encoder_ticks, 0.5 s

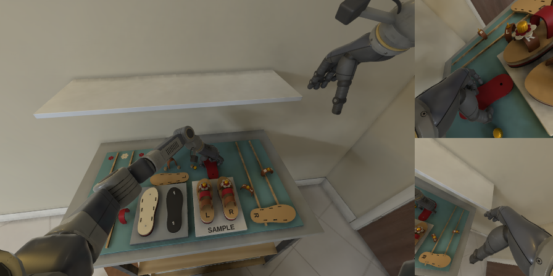R joints 47 99 -36 90 72 -115 34, 484 -257 480, 0 0 -100, 100 0 0, 96, tips 15 -12 123, 21 106 124, 4 106 125, -13 107 122, -28 104 102. L joints 7 60 -61 35 83 -61 -64, 612 11 22, 0 1 -100, -22 97 1, 41, tips 15 -9 117, 15 -85 118, 6 -43 75, -10 -41 66, -22 -39 60. Torso joints 602. Base. Camera 118 3 669, 73 4 -68, 5 -100 0
2580,3176,1633,3073,2867,738,2431,96,15,-12,123,21,106,124,4,106,125,-13,107,122,-28,104,102,2129,2736,1354,2451,2998,1350,1315,41,15,-9,117,15,-85,118,6,-43,75,-10,-41,66,-22,-39,60,602,0,0,2048

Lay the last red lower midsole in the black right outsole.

2580,3176,1633,3073,2867,738,2431,96,15,-12,123,21,106,124,4,106,125,-13,107,122,-28,104,102,2125,2735,1330,2431,3026,1369,1298,29,16,-16,107,15,-79,109,6,-43,74,-10,-41,66,-21,-39,59,602,0,0,2048
